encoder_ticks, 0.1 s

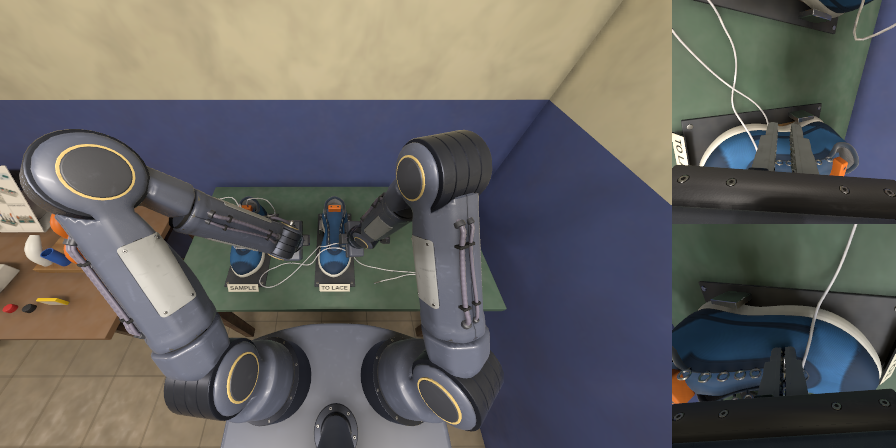R joints -35 50 -22 118 -33 -7 -42, 461 -32 113, 38 25 -89, -91 -4 -41, 3. L joints -3 32 17 132 -110 37 25, 434 121 181, 54 0 -84, 84 0 54, 13. Torso joints 579. Base. Head 0 54. Camera 46 1 804, 59 0 -81, 0 -100 0
1654,2620,1803,3391,1671,1967,1566,3,2011,2418,2244,3551,797,2468,2329,13,579,0,0,2048,2048,2662

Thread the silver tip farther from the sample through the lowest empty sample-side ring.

1654,2620,1802,3391,1671,1967,1566,0,2012,2417,2245,3553,792,2467,2328,13,579,0,0,2048,2048,2662
